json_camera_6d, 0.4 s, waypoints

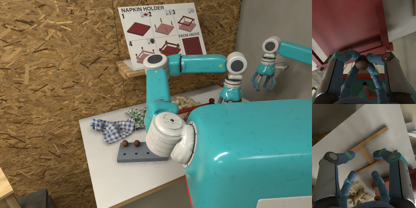R 542 -86 995, 5 87 49, -79 33 -51, 51, tips 0 -32 123, 32 0 123, 0 32 123, -32 0 123. L 296 41 796, 4 88 47, 69 -37 62, 20, tips 0 15 121, 19 0 122, 0 -18 122, -14 0 121. Base. Camera 603, -4 -87 -49
{"right": {"position": [0.542, -0.086, 0.995], "rotation": [0.609, 0.362, -0.705, -0.792, 0.329, -0.515], "gripper": 0.051, "thumb": [0.000, -0.032, 0.123], "index": [0.032, 0.000, 0.123], "middle": [0.000, 0.032, 0.123], "ring": [-0.032, 0.000, 0.123]}, "left": {"position": [0.296, 0.041, 0.796], "rotation": [-0.724, -0.301, 0.621, 0.689, -0.369, 0.624], "gripper": 0.020, "thumb": [0.000, 0.015, 0.121], "index": [0.019, 0.000, 0.122], "middle": [0.000, -0.018, 0.122], "ring": [-0.014, 0.000, 0.121]}, "base": [0.000, 0.000, 0.000]}

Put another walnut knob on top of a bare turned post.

{"right": {"position": [0.542, -0.086, 0.995], "rotation": [0.609, 0.363, -0.705, -0.792, 0.329, -0.515], "gripper": 0.050, "thumb": [0.000, -0.032, 0.123], "index": [0.033, 0.000, 0.123], "middle": [0.000, 0.032, 0.123], "ring": [-0.032, 0.000, 0.123]}, "left": {"position": [0.357, 0.040, 0.794], "rotation": [-0.725, -0.301, 0.620, 0.688, -0.367, 0.626], "gripper": 0.004, "thumb": [0.001, 0.000, 0.113], "index": [-0.011, -0.004, 0.101], "middle": [0.002, 0.014, 0.101], "ring": [0.009, -0.004, 0.107]}, "base": [0.000, 0.000, 0.000]}
